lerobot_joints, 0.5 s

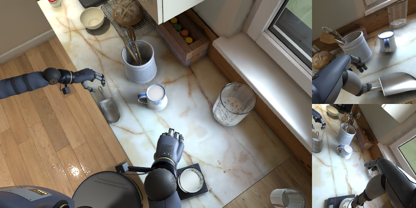R joints 63 120 -42 138 100 -63 29, 331 -387 371, 0 0 -100, 100 0 0, 96, tips 15 -12 123, 21 106 124, 4 106 125, -13 107 122, -28 104 102. L joints 75 30 -95 79 -90 27 -173, 613 6 125, -6 -32 -95, -74 65 -17, 38, tips 15 -21 124, 24 -74 125, 7 -74 125, -10 -40 66, -22 -39 60. Torso joints 854. Camera 218 -422 1102, 35 12 -93, 21 -98 -5
{"right_j1.pos": 63.5, "right_j2.pos": 119.5, "right_j3.pos": -42.1, "right_j4.pos": 138.3, "right_j5.pos": 99.8, "right_j6.pos": -62.8, "right_j7.pos": 28.9, "right_grip.pos": 100, "right_thumb_x.pos": 14.9, "right_thumb_y.pos": -12.0, "right_thumb_z.pos": 123.1, "right_index_x.pos": 21.1, "right_index_y.pos": 105.6, "right_index_z.pos": 124.2, "right_middle_x.pos": 3.9, "right_middle_y.pos": 106.3, "right_middle_z.pos": 125.3, "right_ring_x.pos": -12.6, "right_ring_y.pos": 106.7, "right_ring_z.pos": 121.6, "right_little_x.pos": -28.2, "right_little_y.pos": 104.3, "right_little_z.pos": 102.2, "left_j1.pos": 75.3, "left_j2.pos": 29.5, "left_j3.pos": -95.0, "left_j4.pos": 79.5, "left_j5.pos": -89.7, "left_j6.pos": 27.1, "left_j7.pos": -172.7, "left_grip.pos": 39, "left_thumb_x.pos": 15.1, "left_thumb_y.pos": -20.8, "left_thumb_z.pos": 124.5, "left_index_x.pos": 23.6, "left_index_y.pos": -73.7, "left_index_z.pos": 125.5, "left_middle_x.pos": 6.7, "left_middle_y.pos": -73.5, "left_middle_z.pos": 125.0, "left_ring_x.pos": -10.0, "left_ring_y.pos": -40.1, "left_ring_z.pos": 66.1, "left_little_x.pos": -21.5, "left_little_y.pos": -38.8, "left_little_z.pos": 59.5, "t1.pos": 854.1}

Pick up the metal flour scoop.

{"right_j1.pos": 63.5, "right_j2.pos": 119.5, "right_j3.pos": -42.1, "right_j4.pos": 138.3, "right_j5.pos": 99.8, "right_j6.pos": -62.8, "right_j7.pos": 28.9, "right_grip.pos": 100, "right_thumb_x.pos": 14.9, "right_thumb_y.pos": -12.0, "right_thumb_z.pos": 123.1, "right_index_x.pos": 21.1, "right_index_y.pos": 105.6, "right_index_z.pos": 124.3, "right_middle_x.pos": 3.9, "right_middle_y.pos": 106.3, "right_middle_z.pos": 125.3, "right_ring_x.pos": -12.6, "right_ring_y.pos": 106.7, "right_ring_z.pos": 121.6, "right_little_x.pos": -28.2, "right_little_y.pos": 104.3, "right_little_z.pos": 102.2, "left_j1.pos": 75.1, "left_j2.pos": 28.0, "left_j3.pos": -99.6, "left_j4.pos": 79.7, "left_j5.pos": -107.5, "left_j6.pos": 23.0, "left_j7.pos": -161.8, "left_grip.pos": 40, "left_thumb_x.pos": 15.3, "left_thumb_y.pos": -20.2, "left_thumb_z.pos": 124.6, "left_index_x.pos": 23.9, "left_index_y.pos": -73.8, "left_index_z.pos": 125.4, "left_middle_x.pos": 6.8, "left_middle_y.pos": -73.8, "left_middle_z.pos": 125.1, "left_ring_x.pos": -10.0, "left_ring_y.pos": -39.8, "left_ring_z.pos": 66.2, "left_little_x.pos": -20.9, "left_little_y.pos": -38.9, "left_little_z.pos": 59.7, "t1.pos": 854.0}
